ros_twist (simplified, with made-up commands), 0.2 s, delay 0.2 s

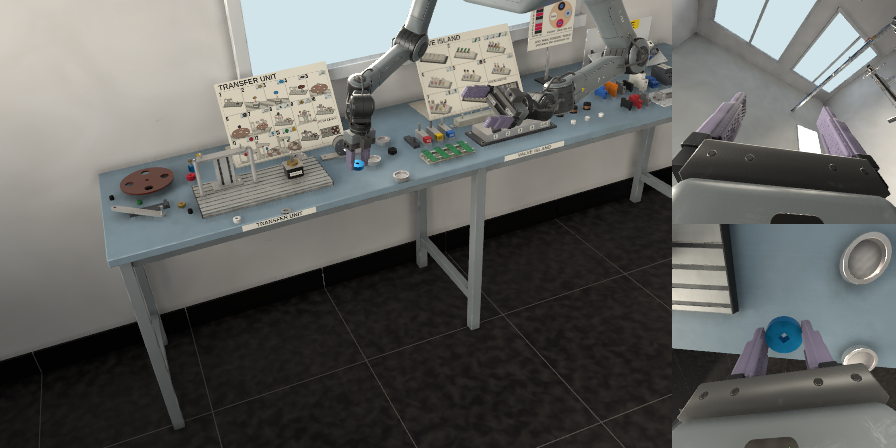R 421 -237 887, 6 -14 -99, -100 3 -7, 45. L 423 290 1241, 96 -6 28, 18 90 -40, 94. Base. Camera 1478 1294 1871, -44 -71 -55, -81 57 -9

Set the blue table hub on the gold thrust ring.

right_twist: {linear: {x: 0.033, y: -0.081, z: 0.179}, angular: {x: -0.02, y: 0.17, z: 0.52}}
right_gripper: {position: 0.035}
left_twist: {linear: {x: 0.000, y: 0.000, z: 0.000}, angular: {x: 0.00, y: 0.00, z: 0.00}}
left_gripper: {position: 0.094}
cmd_vel: {linear: {x: 0.000, y: 0.000}, angular: {z: 0.00}}
